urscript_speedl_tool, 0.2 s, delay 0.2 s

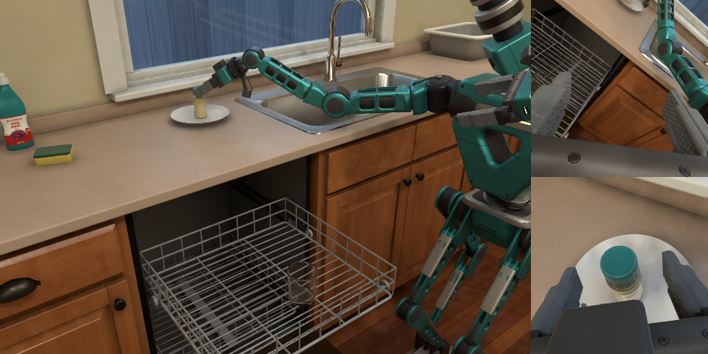R -218 419 1511, -83 52 21, 24 0 97, 85. L 404 289 885, -65 36 67, 56 -36 74, 94. Camera 859, -1 45 90, 100 3 0

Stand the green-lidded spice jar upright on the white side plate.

speedl(in_tool([0.090, 0.003, -0.155, 0.00, 0.00, 0.00]), a=5) # right
rq_move(24) # right
speedl(in_tool([0.000, 0.000, 0.000, 0.00, 0.00, 0.00]), a=5) # left
rq_move(0) # left
